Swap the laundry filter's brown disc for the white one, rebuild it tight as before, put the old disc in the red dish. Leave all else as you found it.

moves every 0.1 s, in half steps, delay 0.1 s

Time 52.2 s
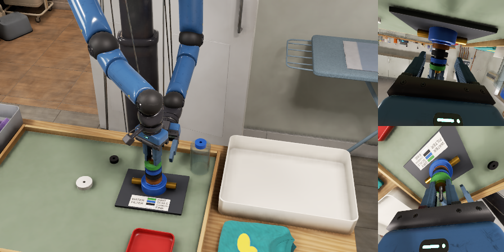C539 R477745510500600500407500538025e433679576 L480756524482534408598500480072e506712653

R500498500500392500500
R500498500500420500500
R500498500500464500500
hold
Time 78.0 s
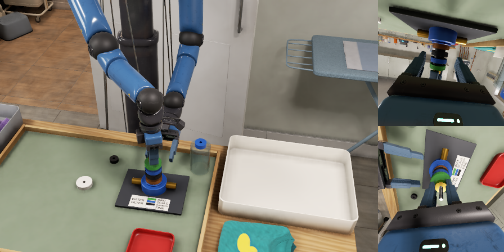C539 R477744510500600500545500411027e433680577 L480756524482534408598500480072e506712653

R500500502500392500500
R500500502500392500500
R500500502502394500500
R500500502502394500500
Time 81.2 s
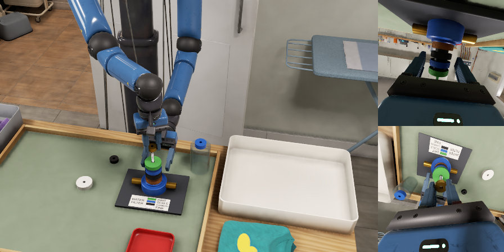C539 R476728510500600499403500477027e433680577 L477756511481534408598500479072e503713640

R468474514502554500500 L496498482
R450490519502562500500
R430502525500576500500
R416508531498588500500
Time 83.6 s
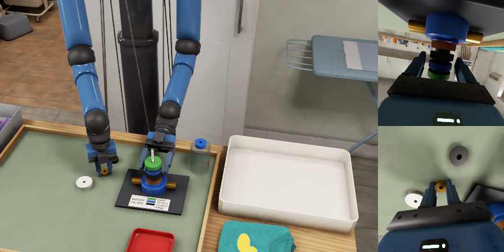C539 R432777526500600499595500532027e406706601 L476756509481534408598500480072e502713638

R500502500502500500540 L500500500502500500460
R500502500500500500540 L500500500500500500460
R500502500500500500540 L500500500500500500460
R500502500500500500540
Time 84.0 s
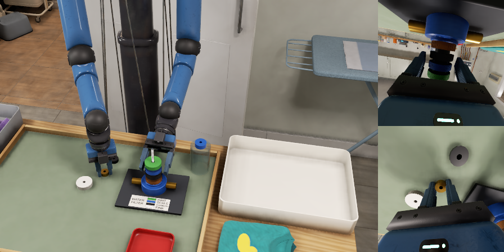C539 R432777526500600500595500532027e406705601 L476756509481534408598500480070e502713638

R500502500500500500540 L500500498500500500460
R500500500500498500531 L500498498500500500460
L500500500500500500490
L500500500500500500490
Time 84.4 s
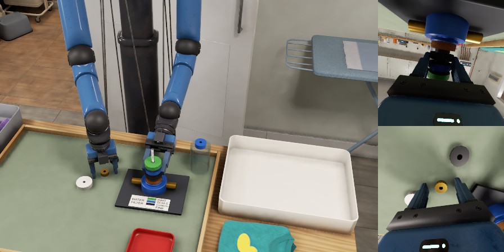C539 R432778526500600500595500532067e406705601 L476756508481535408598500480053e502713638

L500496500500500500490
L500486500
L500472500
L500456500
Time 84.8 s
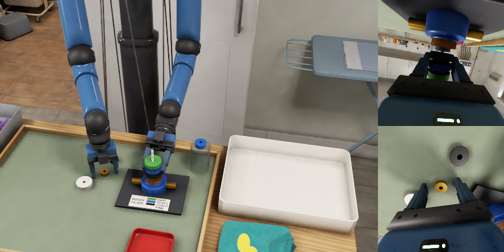C539 R432778526500600500595500532068e406705601 L476753508481535408598500479053e503713638

L500444498
L500434498
L500428498
L500428498
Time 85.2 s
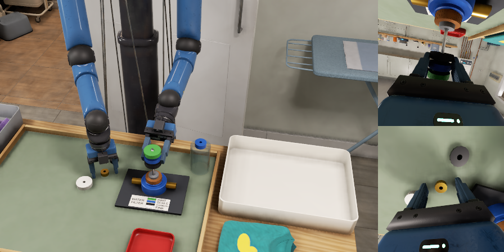C539 R432777526500600500595500532068e406705601 L476739508481535408598500479053e503713640

R500496500 L500428498
R500480500 L502432500
R502462500496500500500 L506438500
R514444496480494494500 L522454504
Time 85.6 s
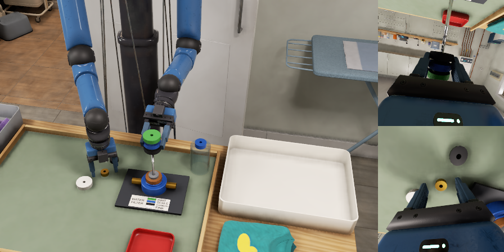C539 R432773526500600499595500532068e406706602 L477725508481535408598500479053e503713640

R532436492466488488500 L542468513
R558446493460486484500 L558484519
R584464493458486481500 L568494521
R602474493456486479500 L576500521
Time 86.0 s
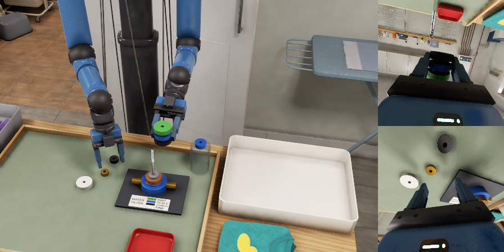C539 R444762524513595471591500541068e404710614 L488720512480535408598500479053e503713644

R610478491456484477500 L576500519
R604484487458484475500 L566502517
R588490483462486478500 L554500515
R560498477470490482500 L536500510
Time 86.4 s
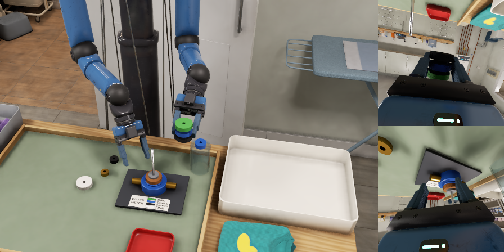C539 R466758522532578446586500551068e404711621 L503720516480534408598500479053e501713647

R536502476480492486500 L522498506
R518502484 L510500502
R504502492496498498500 L502500500500498500500
hold
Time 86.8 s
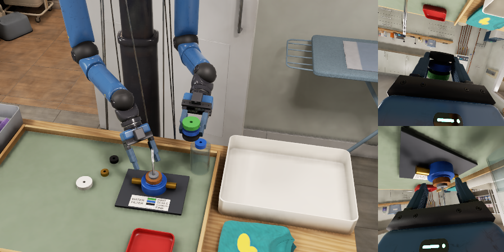C539 R471759518538571441584500554068e405711620 L506720516481535408598500480053e500713647

hold
hold
hold
R502500498
R510506486
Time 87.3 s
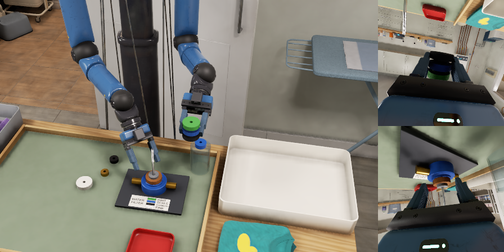C539 R471759518539571441584500555068e405711620 L506720516481535408598500480053e500713647

R518510474
R524514466502500500500
R526514462
R522508466
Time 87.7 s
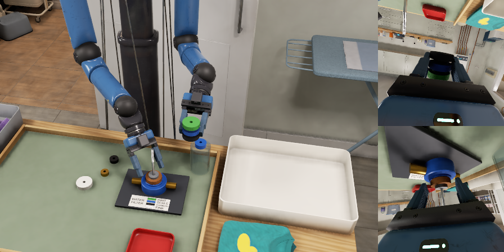C539 R476762511539571441584500555068e410708612 L506720516481535408598500480053e500713647

R514504476
R508500488 L500498502
R502498496
hold
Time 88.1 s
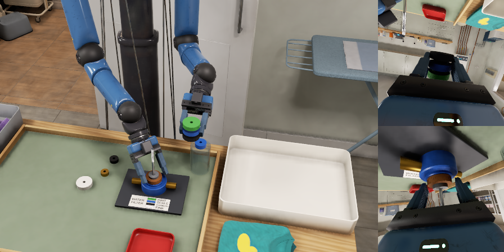C539 R478762507539571441584500555068e413707608 L506720516481535408598500480053e500713647

hold
R500500500
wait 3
R500500502500500500460
R500500502500500500460
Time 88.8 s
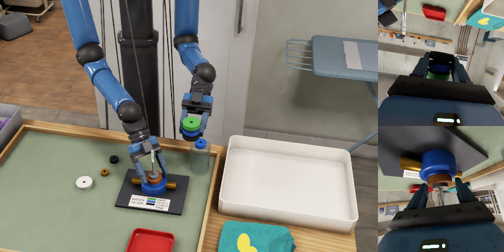C539 R478762507539571441584500555068e413707608 L506720516481535408598500480053e500713647

R500500500500500500460
R500498500500500500460
R500498500500500500490
R500500500500500500490
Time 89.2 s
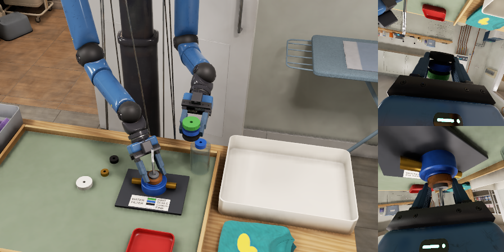C539 R478762507539571441584500555052e413707608 L506720516481535408598500480053e500713647

R500492500500500500490
R500476500498500500500
R500458500
R500438500
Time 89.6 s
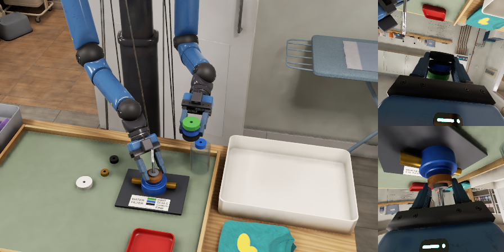C539 R478757507539571441584500555052e412707609 L506720516481535408598500480053e500713647

R500424500
R500416500
R500414500
R500414500
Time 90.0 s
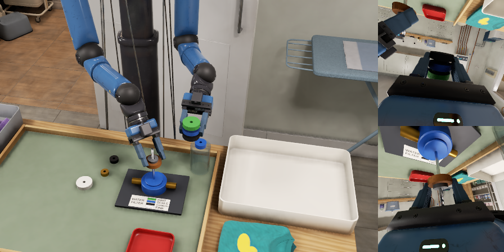C539 R478739507539571441584500555052e412707609 L506720516481535408598500480053e500713647

R500422500
R500434500
R492452498
R478468496
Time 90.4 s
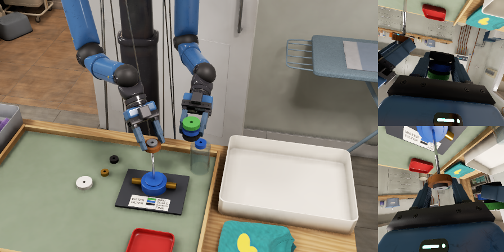C539 R478725507539571441584500555052e413706606 L506720516481535408598500480053e500713647

R464484494
R454504491
R440524491
R426534489500498500500
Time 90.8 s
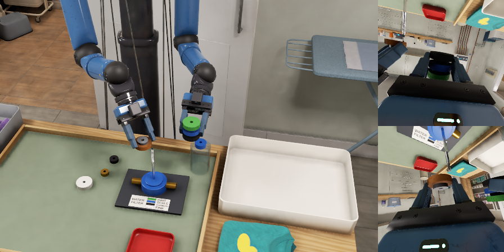C539 R467725505539571441584500555052e409708608 L506720516481535408598500480053e500713647

R418544487
R416556485
R422570487
R432580489
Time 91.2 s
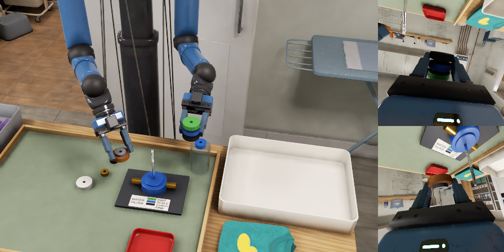C539 R449738502540571441583500556052e402710612 L506720516481535408598500480053e500713647

R444588493500498500500
R458594493
R472592496
R482580500
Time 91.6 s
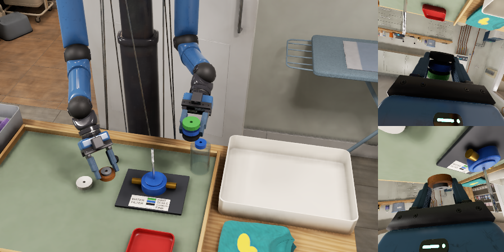C539 R440758501540570442582500557052e399710613 L506720516481535408598500480053e500713647

R490564500500500502500
R496544500
R500524502
R500510502
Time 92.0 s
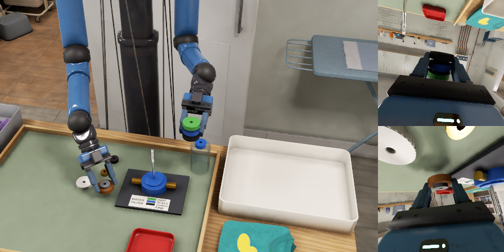C539 R438769501540571442583500556052e399710612 L506720516481535408598500480053e500713647

hold
hold
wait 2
R500512500500498500500
R500526500
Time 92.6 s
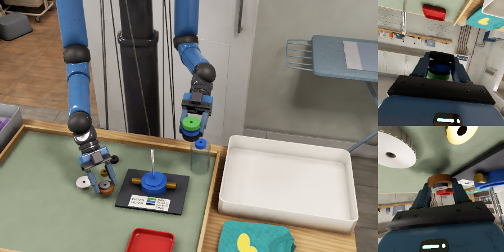C539 R438770501540571442582500557052e400710611 L506720516481535408598500480053e500713647

R500526500
R500518500
R500510502
hold
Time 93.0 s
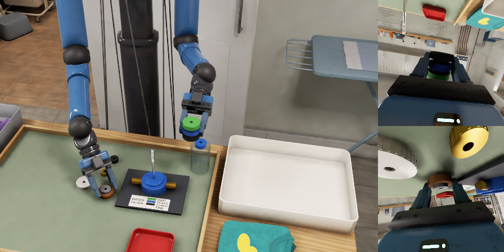C539 R438775501540571442582500557052e400709610 L506720516481535408598500480053e500713647

hold
hold
R500500500500500498510
hold
R500500500500500500500
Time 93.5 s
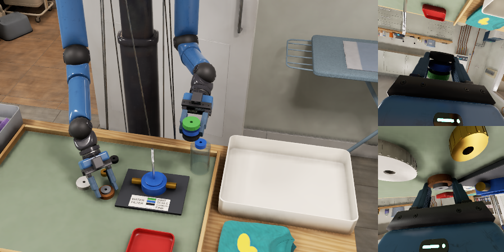C539 R438775501541571442582500557052e400709610 L506720516481535408598500480053e500713647

hold
hold
hold
R500494500
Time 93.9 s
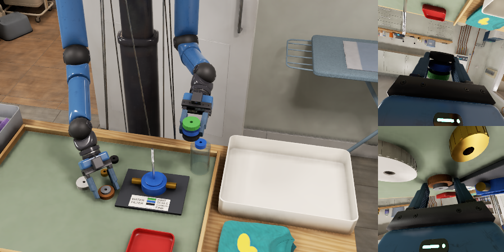C539 R438775501541571442582500557062e400709610 L506720516481535408598500480053e500713647

R500484502
R498482502
R498486502
R500492502
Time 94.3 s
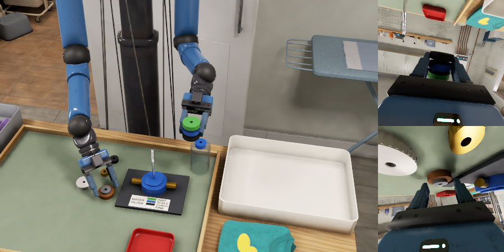C539 R438772501541571442582500557062e399710611 L506720516481535408598500480053e500713647

R500496500
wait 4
R500500500500500500466
hold
hold
hold
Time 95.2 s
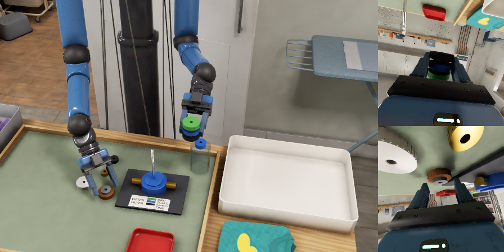C539 R438771501541571442582500557061e399710611 L506720516481535408598500480053e500713647

hold
hold
hold
hold
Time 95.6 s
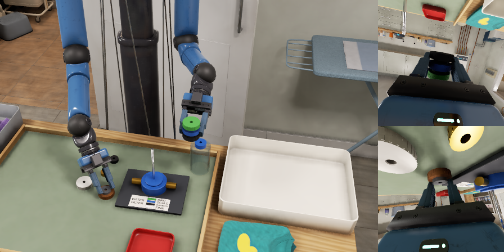C539 R438772501541571442582500557033e399710611 L506720516481535408598500480053e500713647

R500492500500502500494
R500478500500508500500
R494466502500514500500
R484460506500518500500
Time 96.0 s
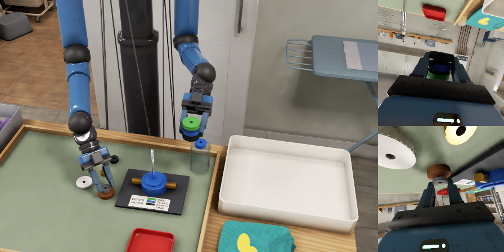C539 R438767501537571440585500552033e399710613 L506720516481535408598500480053e500713647

R470466514500520500500
R456480519500522500500
R444492525500524500500
R438498529500524500500
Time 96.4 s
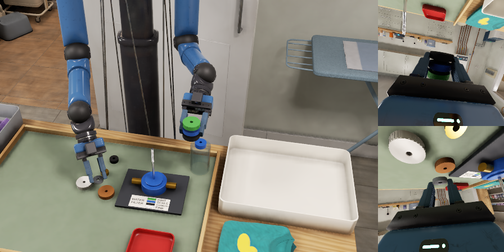C539 R428762505527571435593499537033e397712622 L506720516481535408598500480053e500713647

R442504527498524500500
R450512523498522502500
R466518516500518502500
R484520506500514500500
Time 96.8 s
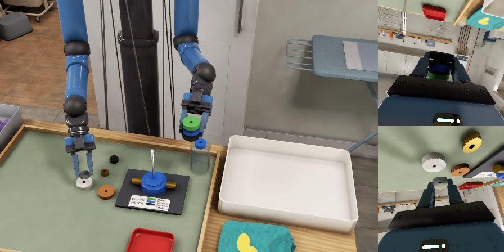C539 R418765510515571431598500522033e396713629 L506720516481535408598500480053e500713647

R496518502500508500500
R500508502500504500500
R500502502
hold
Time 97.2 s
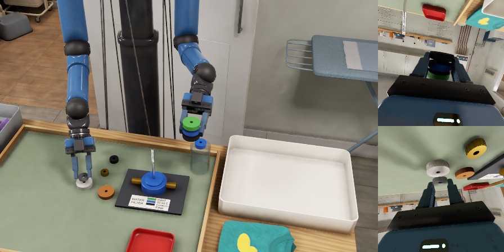C539 R417767511512571430598500517033e396713629 L506720516481535408598500480053e500713647

R498500500
hold
hold
hold
R500506500
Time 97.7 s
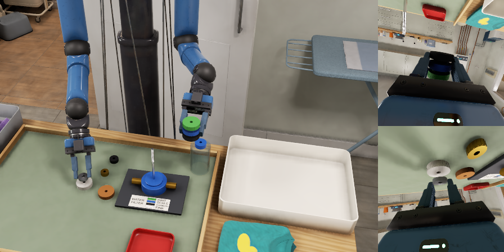C539 R417767511512571430598500518033e396713629 L506720516481535408598500480053e500713647

R500512500
R500512500
R500512500
R500512500
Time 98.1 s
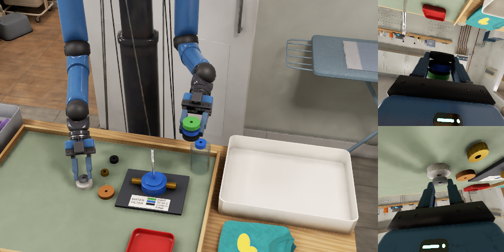C539 R417770510512571430598500518033e396713629 L506720516481535408598500480053e500713647

R500510500
R500506500
hold
hold
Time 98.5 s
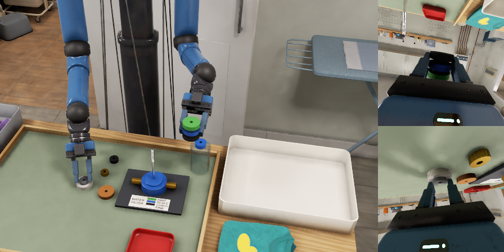C539 R417772510512571430598500518033e396713628 L506720516481535408598500480053e500713647

R500500500500500500533
hold
hold
hold
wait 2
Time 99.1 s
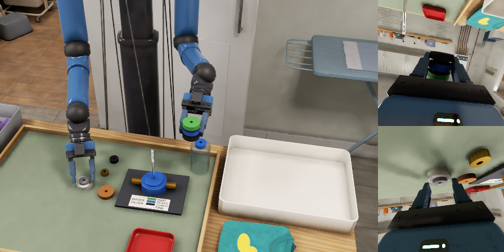C539 R417772510512571430598500518066e396713628 L506720516481535408598500480053e500713647

hold
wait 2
R498508498
R498516498
R500514498
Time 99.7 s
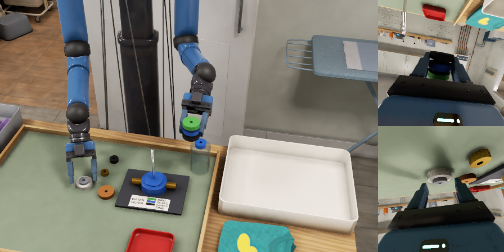C539 R417773510512571430598500518066e396713628 L506720516481535408598500480053e500713647

R500510498
R500506500
hold
hold
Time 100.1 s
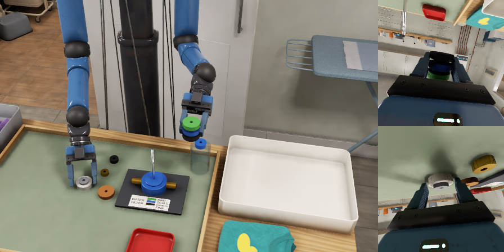C539 R417775510512571430598500518066e396713627 L506720516481535408598500480053e500713647

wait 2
R500498500500500500460
R500498500500500500460
R500500500500500500460
hold
R500500502500500500460
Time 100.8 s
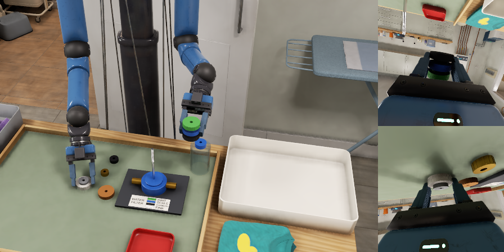C539 R417775510512571430598500518052e396713627 L506720516481535408598500480053e500713647

R500500502500500500490
R500492500500498500490
R500478500500498500490
R500458500502496500500
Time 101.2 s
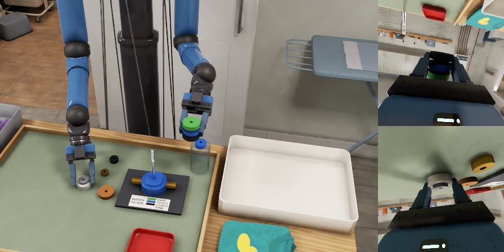C539 R417773510513571430598500518052e396713628 L506720516481535408598500480053e500713647

R502436500500494500500
R504418500500492500500
R508404500500490500500
R518398498500488500500
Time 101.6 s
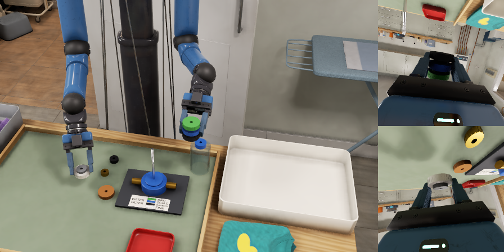C539 R418755510517571432597500524052e396713629 L506720516481535408598500480053e500713647

R530398498500486500500
R546406497500484500500
R564414495500484500500
R580428495500484500500
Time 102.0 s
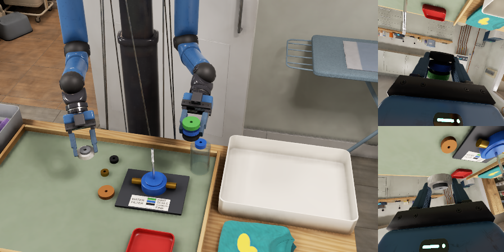C539 R428734509525571434594500535052e397712624 L506720516481535408598500480053e500713647

R592446497500486500500
R600462495500486498500
R606476495500486498500
R608488495500486500500
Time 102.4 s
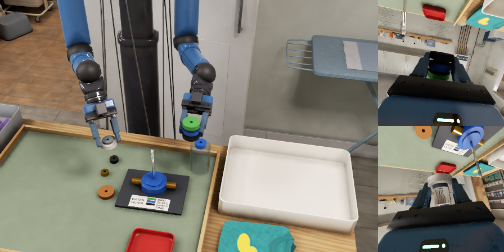C539 R450725508532571437589500545052e403710615 L506720516481535408598500480053e500713647

R608496495500488500500
R598500497500490500500
R586502497500490498500
R566502497500492498500
